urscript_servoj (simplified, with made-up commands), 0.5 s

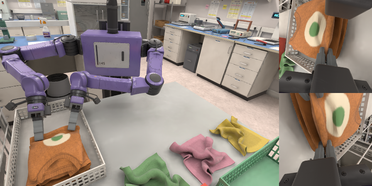R joints 77 67 95 115 -108 -61 -40, 584 -234 849, 64 18 -75, 67 35 65, 8. L joints 69 0 97 91 -123 -108 48, 531 -131 849, 72 -8 -68, -67 -34 -66, 7. Torso joints 647. Base. Camera 1034 101 1319, -86 7 -51, 5 100 5
right: servoj([1.3355, 1.1664, 1.6664, 2.0084, -1.8832, -1.0713, -0.6929])
right: rq_move(234)
left: servoj([1.2042, 0.0045, 1.6956, 1.5880, -2.1451, -1.8766, 0.8414])
left: rq_move(235)
set_torso([0.647])
set_base([0.000, 0.000, 0.0000])

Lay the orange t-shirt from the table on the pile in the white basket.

right: servoj([1.3428, 1.1863, 1.6693, 2.0280, -1.8708, -1.0776, -0.6953])
right: rq_move(191)
left: servoj([1.1922, -0.0061, 1.7146, 1.5953, -2.1375, -1.9078, 0.8479])
left: rq_move(191)
set_base([0.000, 0.000, 0.0001])
